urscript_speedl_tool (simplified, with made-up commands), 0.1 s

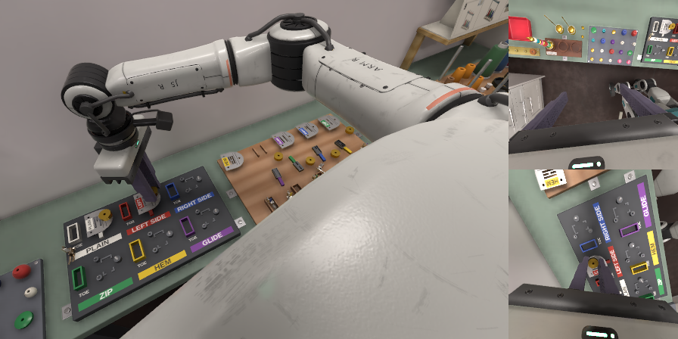R -231 467 303, 0 100 0, 0 0 -100, 23. L -505 204 -144, 0 100 0, 74 0 67, 128. Base. Head -42 52. Camera 508, 0 79 61, 100 0 0

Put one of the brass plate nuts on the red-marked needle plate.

right: speedl(in_tool([0.003, 0.005, 0.003, 0.00, -0.04, -0.01]), a=5)
right: rq_move(217)
left: speedl(in_tool([0.000, 0.000, 0.000, 0.00, 0.00, 0.00]), a=5)
left: rq_move(0)
set_base([0.000, 0.000, 0.00])
set_head([0.00, 0.00])
